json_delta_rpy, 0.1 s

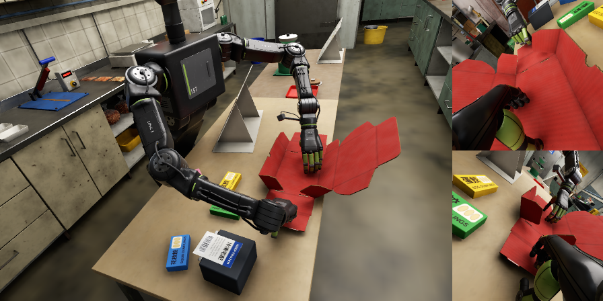R 518 -210 789, -2 10 -99, -22 97 10, 27, tips 16 17 107, 16 76 108, 6 43 75, -10 40 66, -22 39 60. L 478 101 796, 1 -1 -100, -51 86 -1, 73, tips 15 -1 124, 21 -89 125, 4 -89 125, -13 -92 122, -27 -93 108. Base. Camera 782 -686 1455, -55 62 -56, 80 59 -14

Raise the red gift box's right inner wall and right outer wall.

{"right": {"position": {"x": -1.7, "y": 4.0, "z": -4.3}}, "left": {"grip": 0.74}}
